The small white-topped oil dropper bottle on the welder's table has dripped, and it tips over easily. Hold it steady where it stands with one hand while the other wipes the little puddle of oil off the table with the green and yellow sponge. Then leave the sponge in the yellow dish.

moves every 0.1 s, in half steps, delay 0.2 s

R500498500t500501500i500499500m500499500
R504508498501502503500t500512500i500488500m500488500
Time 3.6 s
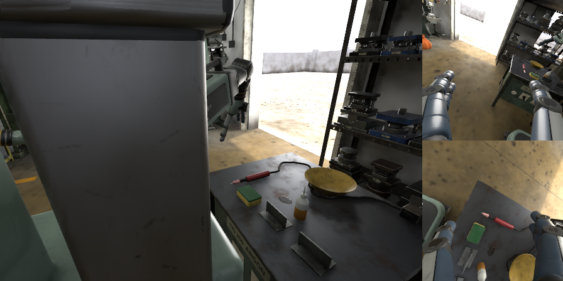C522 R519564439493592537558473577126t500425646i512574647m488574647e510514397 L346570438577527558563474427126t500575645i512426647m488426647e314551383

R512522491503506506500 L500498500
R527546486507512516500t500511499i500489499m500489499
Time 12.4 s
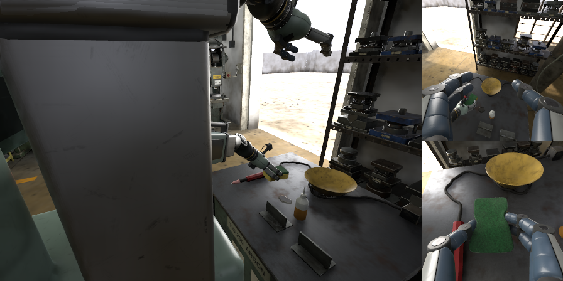C522 R566616438571567521527500404047t500466646i512529647m488531647e510567405 L561496383571544555561500421068t500543646i512458647m488458647e495481341

Rt500504499
hold
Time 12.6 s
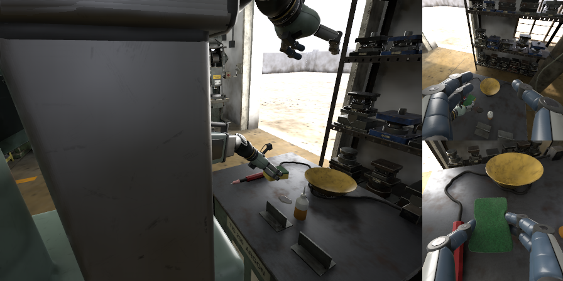C522 R566616438571567521527500404048t500466646i512530647m488531647e510567405 L563496382571544555561500421068t500543646i512458647m488458647e498480340

hold
Rm500496499
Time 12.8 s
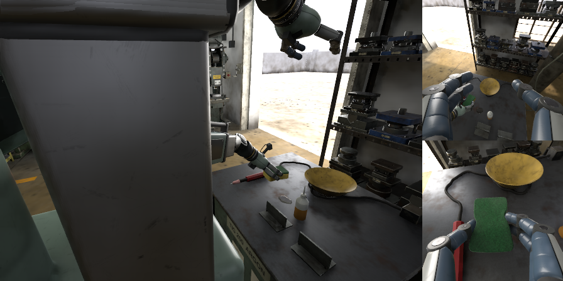C522 R566616438571567521527500404048t500466646i512530647m488532647e510567405 L563496382571544555561500421068t500543646i512458647m488458647e498480339

Rt500505499i500497499m500495499
R496496500 L495496501
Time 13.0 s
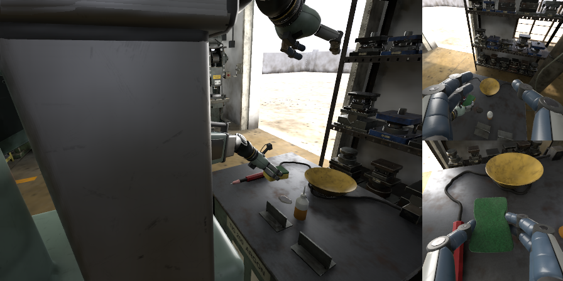C522 R566616438571567521527500404048t500466646i512530647m488532647e510567405 L563496382571544555561500421068t500543646i512458647m488458647e498480340

hold
L495494501
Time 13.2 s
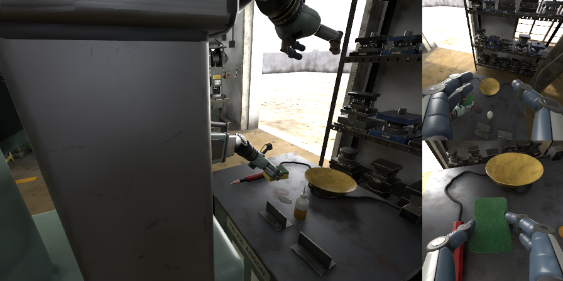C522 R566616438571567521527500404047t500466646i512529647m488531647e510567405 L563496382571544555561500421068t500543646i512458647m488458647e498480340

hold
L496496500
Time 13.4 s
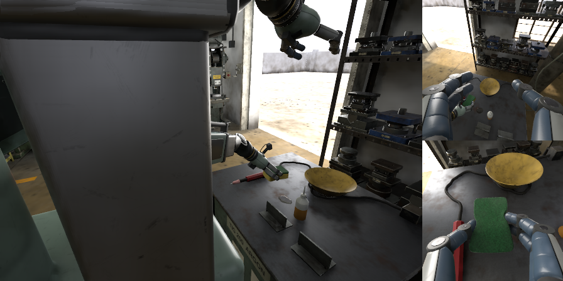C522 R566616438571567521527500404047t500466645i512529646m488531647e510567405 L563496382571544555561500421068t500543646i512458647m488458647e498480340

hold
hold
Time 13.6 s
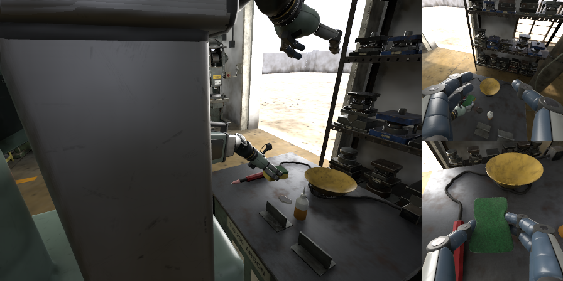C522 R566615438571567521527500404047t500466645i512529646m488531647e510567405 L563495382571544555561500421068t500543646i512458647m488458647e498479340

L497498501
L497500501
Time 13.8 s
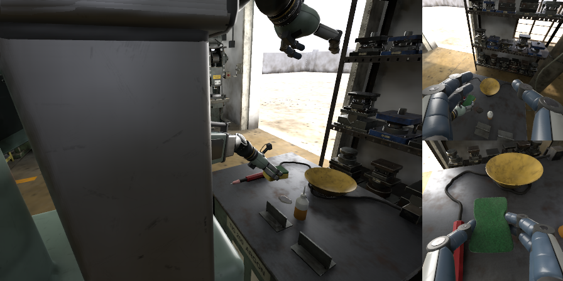C522 R566615438571567521527500404047t500466645i512529646m488531647e510567405 L563496382571544555561500421068t500543646i512458647m488458647e498479340

Re501500503 L497504501e499504502
R497496501 L496508500
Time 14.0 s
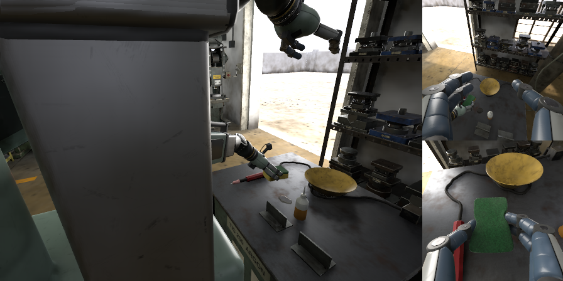C522 R566615438571567521527500404047t500466645i512529646m488531647e510567405 L563496382571544555561500421068t500543646i512458647m488458647e498479340

Re499500502 L496512500e497514501
Re499502502 L497514501e499516502
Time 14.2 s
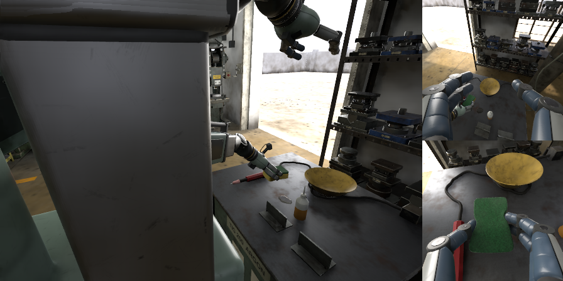C522 R566616438571567521527500404047t500466645i512529646m488531647e510567405 L563496382571544555561500421068t500543646i512458647m488458647e498480340

L497516501
Re500502500 L497518501e500520500
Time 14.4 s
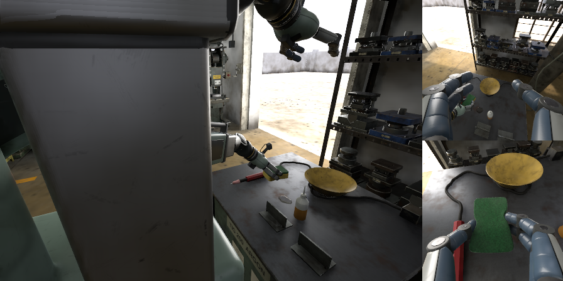C522 R566615438571567521527500404047t500466645i512529646m488531647e510567405 L563498382571544555561500421068t500543646i512458647m488458647e498481340

Re500502500 L496520500e498524499
Re500506500 L496528500e499530502
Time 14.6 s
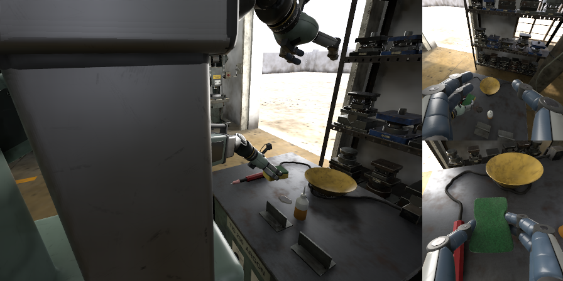C522 R566615438571567521527501404047t500466645i512529646m488531647e510567405 L563499382571544555561500421068t500543646i512458647m488458647e498483340

Re500506500 L497530501e500532500
Re500504500 L497530501e500532500
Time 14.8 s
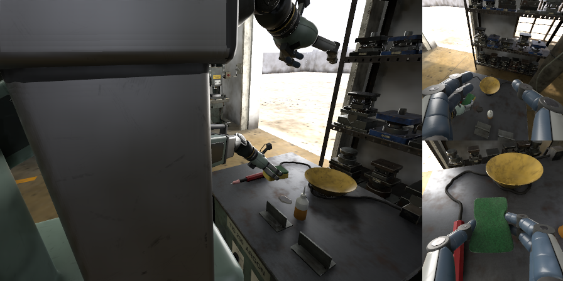C522 R566616438571567520527500404047t500466645i512529646m488531647e509567405 L563502382571544555561500421068t500543646i512458647m488458647e498485340

Re500508500 L497534501e502538501
R500494500e500506500 L497536501e500538500
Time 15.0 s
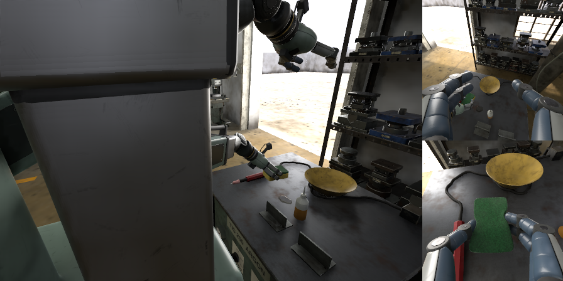C522 R566615438571567521527501404047t500466645i512529646m488531647e509568405 L563504382571544555561500421068t500543646i512458647m488458647e498488340

Re500508500 L496540500e500542500
Re500506500 L496542500e497544501
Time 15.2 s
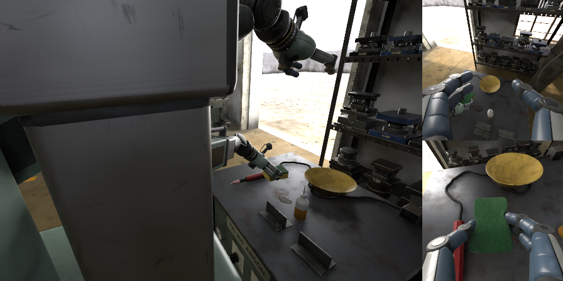C522 R566615438571567521527500404047t500466645i512529646m488531647e509569405 L563508382571544555561500421068t500543646i512458647m488458647e498491340

Re499508502 L497544501e500546500
R497498501e499510502 L497546501e500548500
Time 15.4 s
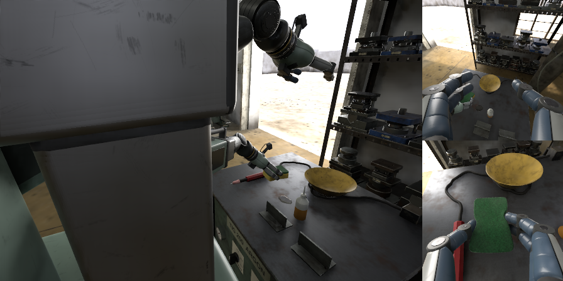C522 R566615438571567521527500404047t500466645i512529646m488531647e509569405 L563511382571544555561500421068t500543646i512458647m488458647e498495340

Re499510502 L498546499e500548500
Re499510502 L497548498e498550499
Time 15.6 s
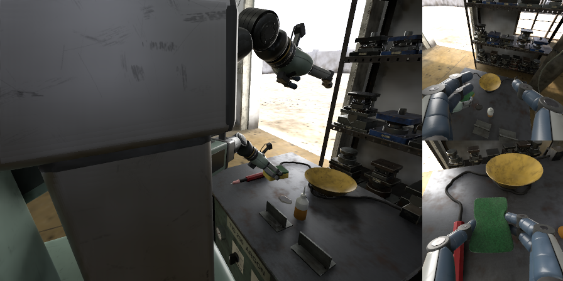C522 R566615438571567520527500404047t500466645i512529646m488531647e509570405 L563516382571544555561500421068t500543646i512458647m488458647e498499340

Re499510502 L497550501e500552500
Re499510502 L497552501e499554502
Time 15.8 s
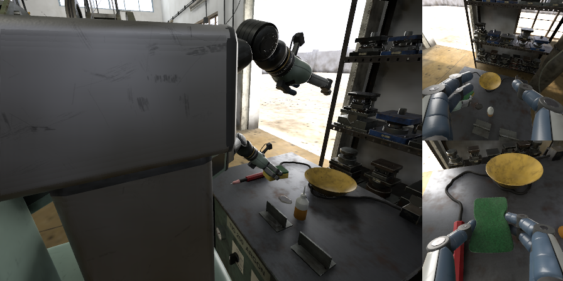C522 R566615438571567520527500404047t500466645i512529646m488531647e509571405 L563520382571544555561500421068t500543646i512458647m488458647e498503340

Re499510502 L497554501e499556502
Re501510503 L497552501e499554502
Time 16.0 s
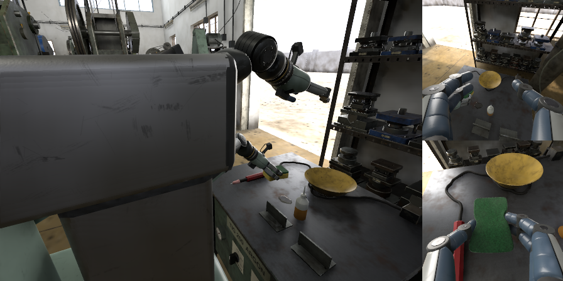C522 R566615438571567521527500404047t500466645i512529646m488531647e509572404 L563524382571544555561500421068t500543646i512458647m488458647e498508340

Re501510503 L497546501e500548500
Re501510503 L497542501e500544500
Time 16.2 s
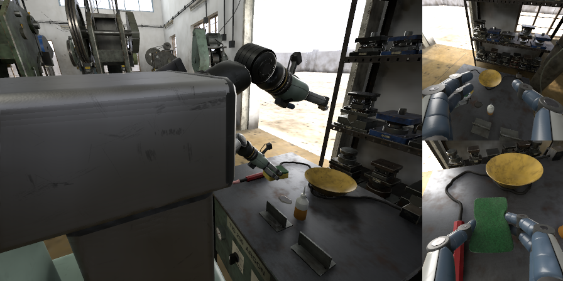C522 R566615438571567521527500404047t500466645i512529646m488531647e509573404 L563529382571544555561500421068t500543646i512458647m488458647e498513340

Re501510503 L496538500e497542501
Re501510503 L496544500e498548499
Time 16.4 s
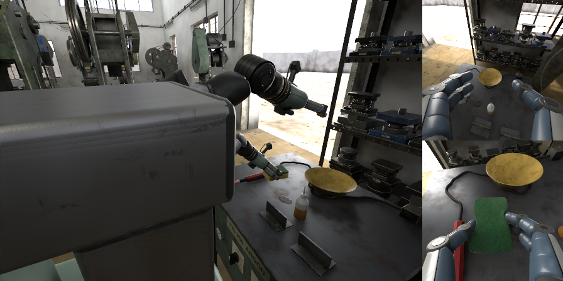C522 R566615438571567521527500404047t500466645i512529646m488531647e509574404 L563533382571544555561500421068t500543646i512458647m488458647e498517340

Re501512503 L497548498e497550501
Re501510503 L498548499e500550500
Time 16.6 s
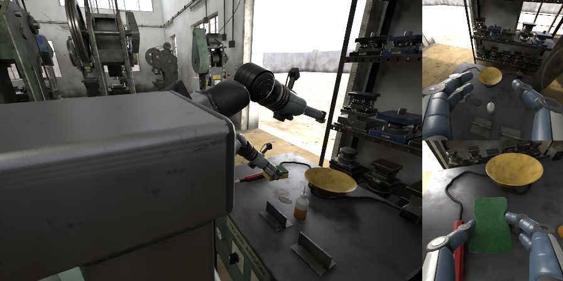C522 R566615438571567521527500404047t500466645i512529646m488531647e509575404 L563537382571544555561500421068t500543646i512458647m488458647e498521340

Re501510503 L498542499e499544502
Re501510503 L497540501e499542502
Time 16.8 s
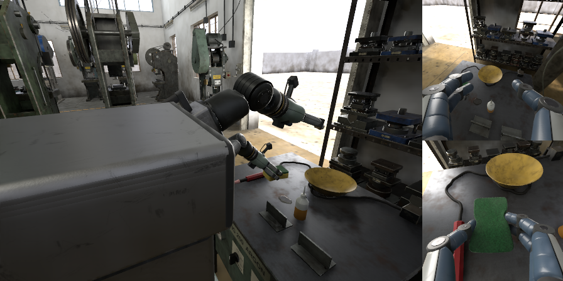C522 R566615438571567521527500404047t500466645i512529646m488531647e509576404 L563543382571544555561500421068t500543646i512458647m488458647e498525340

Re501510503 L497540501e500544500
Re501510503 L497544501e499546502
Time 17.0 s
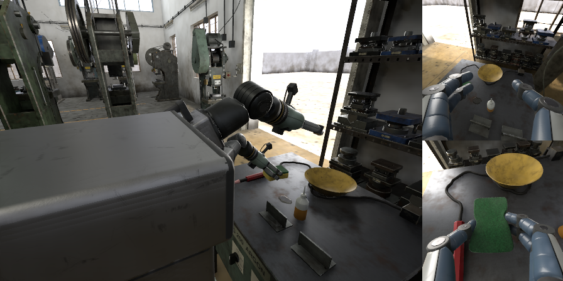C522 R566615438571567521527501404047t500466645i512529646m488531647e509576404 L563547382571544555561500421068t500543646i512458647m488458647e498529340

Re501510503 L497542501e499544502
Re501508503 L497538501e499542502
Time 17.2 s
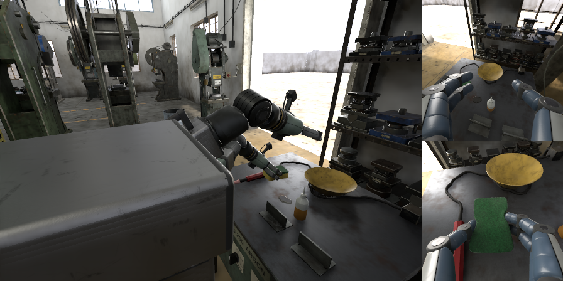C522 R566615438571567520527500404047t500466645i512529646m488531647e509577405 L563551382571544555561500421068t500543646i512458647m488458647e498533340

Re502510504 L497540501e499544502
Re501510503 L497542501e499544502
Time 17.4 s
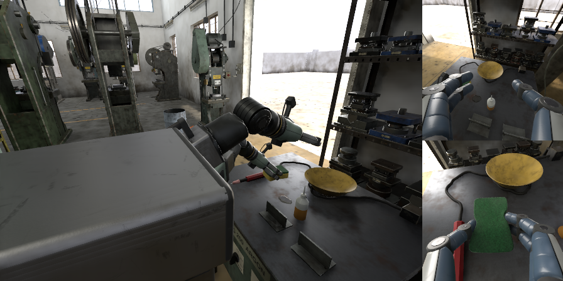C522 R566615438571567520527500404047t500466645i512529646m488531647e509578405 L563555382571544555561500421068t500543646i512458647m488458647e498537340

Re502508504 L497538501e499542502
Re502508504 L498534499e500538500
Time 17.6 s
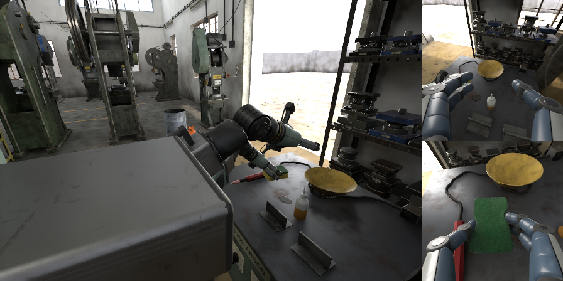C522 R566615438571567521527501404047t500466645i512529646m488531647e509579405 L563558382571544555561500421068t500543646i512458647m488458647e498541340

Re502508504 L498534499e499538502
Re502508504 L498534499e497538501
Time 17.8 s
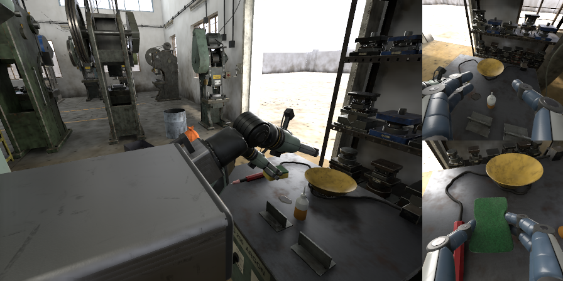C522 R566615438571567521527500404047t500466645i512529646m488531647e509580405 L563562382571544555561500421068t500543646i512458647m488458647e498545340

L496538500
Re501506503 L496528500e497532501
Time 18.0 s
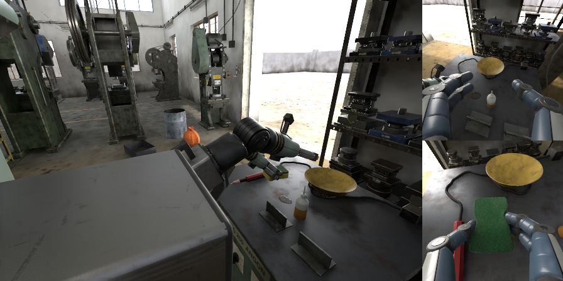C522 R566615438571567521527501404047t500466645i512529646m488531647e509580405 L563565382571544555561500421068t500543646i512458647m488458647e498548340

Re502508504 L497528501e499532502
Re502510504 L497532501e499536502
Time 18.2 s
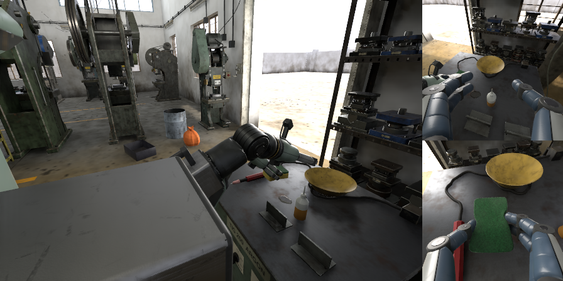C522 R566615438571567520527500404047t500466645i512529646m488531647e510581405 L563568382571544555561500421068t500543646i512458647m488458647e498551340

Re501508503 L497534501e499538502
Re501510505 L497532501e499536502
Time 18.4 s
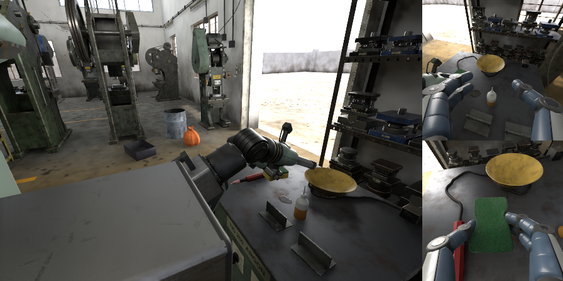C522 R566615438571567521527501404047t500466645i512529646m488531647e510582405 L563571382571544555561500421068t500543646i512458647m488458647e498554340

R498498499e502510504 L498530499e499534502
Re502506504 L498526499
